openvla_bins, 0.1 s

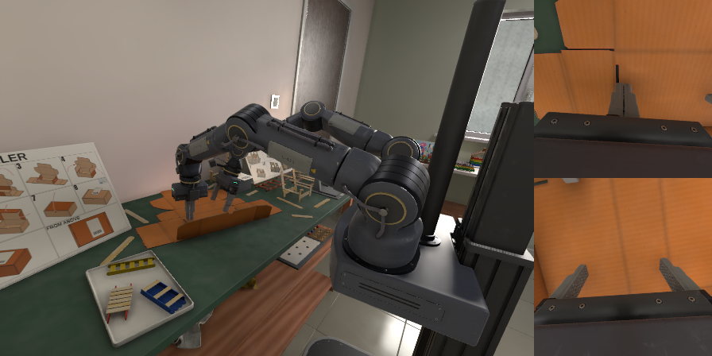R -189 99 1050, -37 93 10, -55 -30 78, 110. L -271 133 926, -10 94 31, 83 -10 55, 0. Base. Camera 461, 9 -95 -30

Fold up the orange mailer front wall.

128 133 129 128 128 128 255 127 132 129 128 128 128 12 128 128 128
